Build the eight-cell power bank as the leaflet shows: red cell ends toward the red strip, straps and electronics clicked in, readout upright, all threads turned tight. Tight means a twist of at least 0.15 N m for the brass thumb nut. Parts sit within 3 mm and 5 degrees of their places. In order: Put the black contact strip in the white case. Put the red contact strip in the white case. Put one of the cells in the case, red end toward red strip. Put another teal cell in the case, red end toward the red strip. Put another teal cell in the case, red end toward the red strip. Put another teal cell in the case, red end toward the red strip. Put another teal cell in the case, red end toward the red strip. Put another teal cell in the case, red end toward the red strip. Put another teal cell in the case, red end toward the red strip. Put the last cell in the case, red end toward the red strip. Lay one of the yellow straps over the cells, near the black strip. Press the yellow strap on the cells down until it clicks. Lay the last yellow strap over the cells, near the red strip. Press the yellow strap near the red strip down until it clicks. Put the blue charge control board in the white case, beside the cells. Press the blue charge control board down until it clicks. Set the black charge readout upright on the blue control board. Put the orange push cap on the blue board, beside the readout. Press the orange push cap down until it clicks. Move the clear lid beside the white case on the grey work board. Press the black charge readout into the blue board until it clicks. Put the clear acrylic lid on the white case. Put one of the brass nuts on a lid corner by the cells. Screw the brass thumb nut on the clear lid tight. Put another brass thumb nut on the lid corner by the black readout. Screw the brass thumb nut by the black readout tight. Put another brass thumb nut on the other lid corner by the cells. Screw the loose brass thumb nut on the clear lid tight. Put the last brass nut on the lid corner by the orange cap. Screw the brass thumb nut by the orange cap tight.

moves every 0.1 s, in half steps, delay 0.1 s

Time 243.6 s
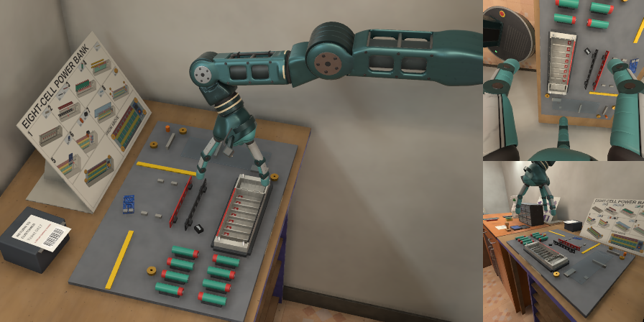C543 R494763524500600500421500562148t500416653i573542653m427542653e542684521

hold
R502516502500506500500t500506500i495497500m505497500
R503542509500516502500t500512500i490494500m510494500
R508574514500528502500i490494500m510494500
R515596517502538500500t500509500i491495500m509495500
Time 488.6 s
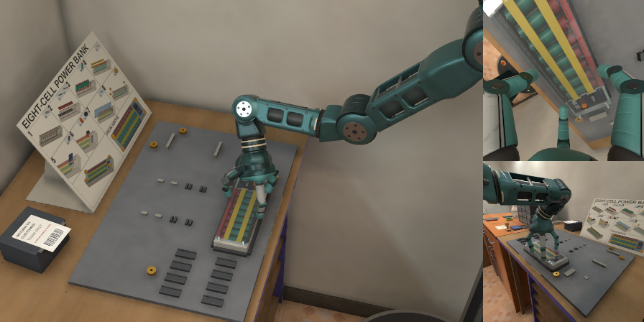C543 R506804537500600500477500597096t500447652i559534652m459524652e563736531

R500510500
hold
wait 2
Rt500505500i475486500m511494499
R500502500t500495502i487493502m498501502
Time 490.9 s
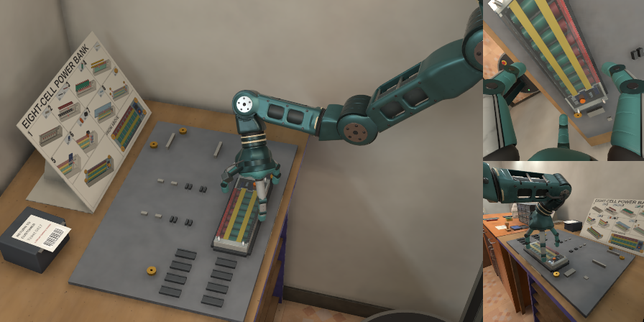C543 R506801537500600500477500597132t500426652i565537653m435537652e563736531

R471486526500466500500t500511500i491495500m510494500
R474486536500442500500t500511500i490494500m511494500
R491492539500426498500t500508500i490494500m511494500
R507494540500414498500t500505500i490494500m511494500
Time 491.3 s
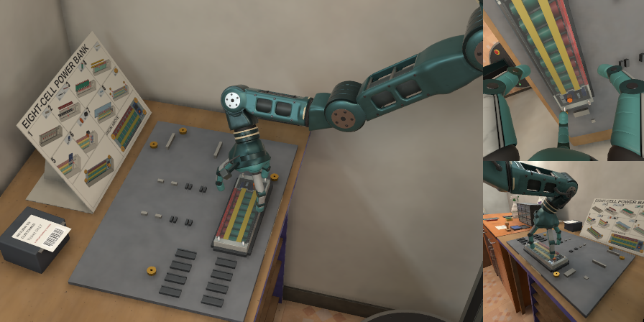C543 R502799542500600500456500590115t500435652i558533653m444533652e554726535

R518498538500410500500t500504500i490494500m511494500
R520500536500410500500t500505500i490494500m511494500e471446505
R518500538500410500500t500507500i490494500m511494500
R513498541500410500500t500508500i490494500m510494500e501508492
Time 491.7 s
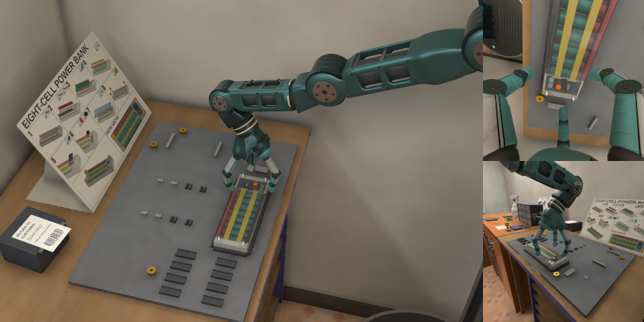C543 R504798550500600500411500546093t500441652i546527653m456526652e545712538

R511500540500410500500t500509500i490494500m510494500e521548483
R511502540500410500500t500509500i489494500m510494500e538568480
R514502539502412500500t500512500i489494500m510494500
R526502529502420500500t500512500i489494500m510494500
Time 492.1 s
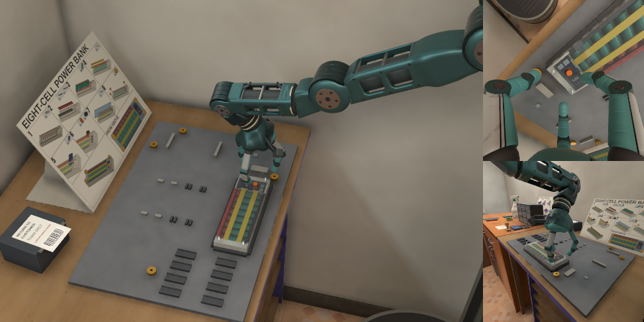C543 R507798559500600499401500483068t500451652i535520653m467519652e548719535

R540500517502430500500t500512500i489494500m509495500
R549500510500434500500t500512500i495497500m504498500
R554500507500436500500t500512500i495497500m504498500
R546502506502446500500t500506500i498499499m501499500
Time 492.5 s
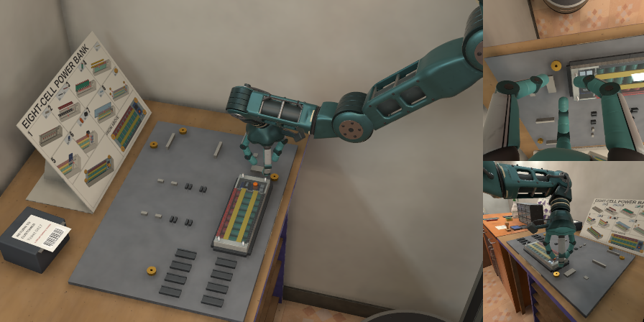C543 R514798563500600499424500435041t500466652i523513653m477513652e563736530

R526506502502470500500t500504498i490494496m509495497
R506510501t500503500i499499500m501499500
R498510500t500504499i497498499m503498499
R498508500t500509497i492496496m508495496
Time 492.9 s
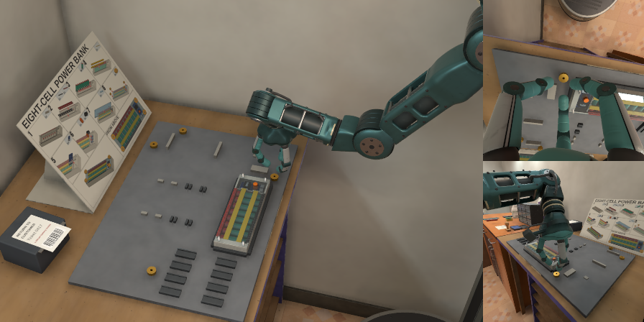C543 R520799564500600500442500418028t500473651i517510651m483510651e572743527

R498502500t500501501i502501501m498501501
Rt500502500i497499499m503498499
Rt500497502i506504503m494504503
Rt500499501
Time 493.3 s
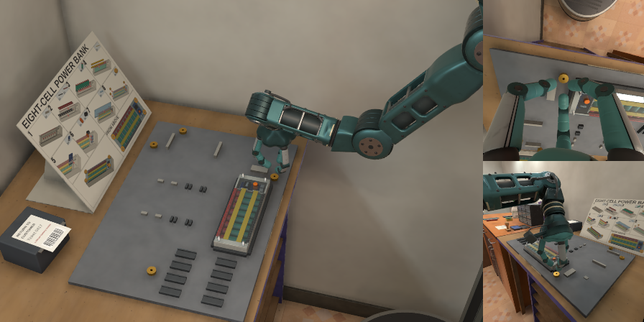C543 R520800564500600500442500418023t500478652i516509651m484509651e572743527

hold
hold
R500522500
R500544500
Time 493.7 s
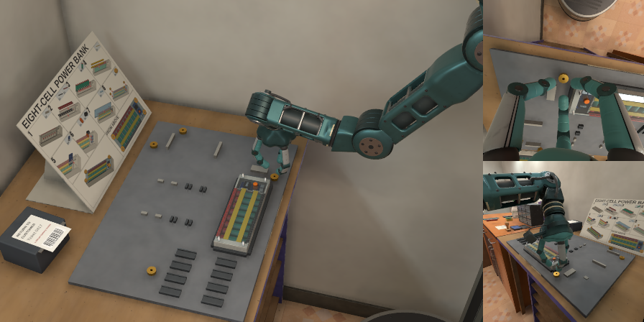C543 R520800564500600500442500418029t500476653i520511652m480511652e572743527

R502552500
R500544500
R500528500
R500510500500500500500
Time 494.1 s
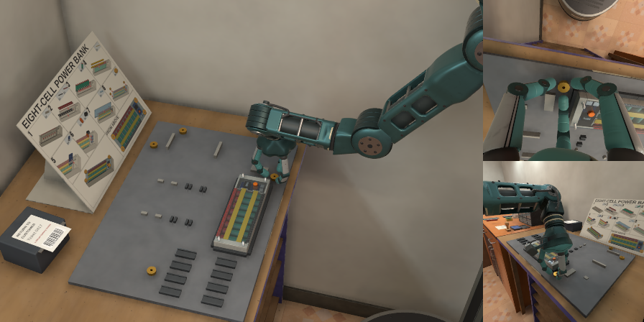C543 R520809564500600500442500418030t500476653i520511652m480511652e571742527

hold
hold
Rt500505500i496498500m504498500
hold
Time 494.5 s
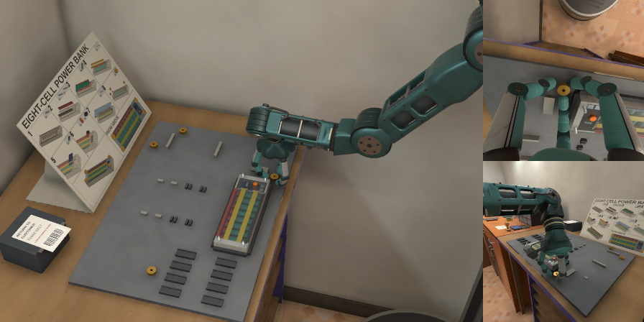C543 R520811564500600500442500418029t500477653i520511652m480511652e571742527

Rt500505500
Rt500506500i496498500m505497500
Rt500505500i496498500
Rt500505500i496498500m504497500
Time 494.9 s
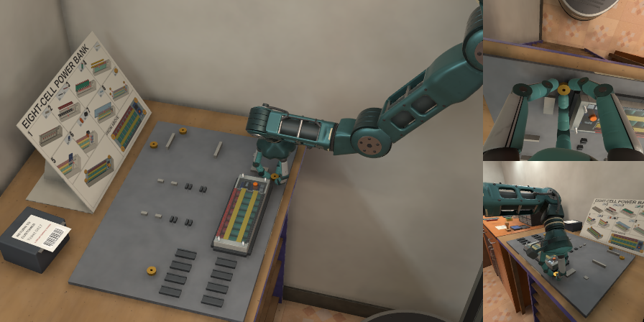C543 R520810564500600500442500418020t500482653i516509652m484509653e571742527

Rt500503498i496498498m504498498
Rt500507496i491495495m509495495
Rt500511494i486492492m514492492
Rm514492492
